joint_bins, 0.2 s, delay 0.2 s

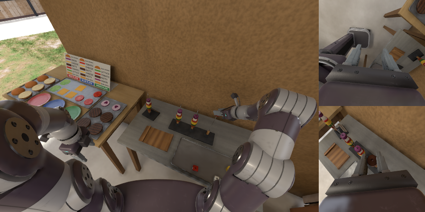R joints 35 27 25 91 77 39 55, 535 -359 306, 63 30 -72, 43 -90 1, 29. L joints 34 2 -14 148 0 44 -129, 245 310 382, 0 0 -100, 100 -9 0, 60. Torso joints 832. Base. Camera 22 0 908, 68 1 -73, 1 -100 0

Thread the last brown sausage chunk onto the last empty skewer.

129 141 142 117 149 127 101 67 128 128 128 128 128 128 128 163 128 128 128 128
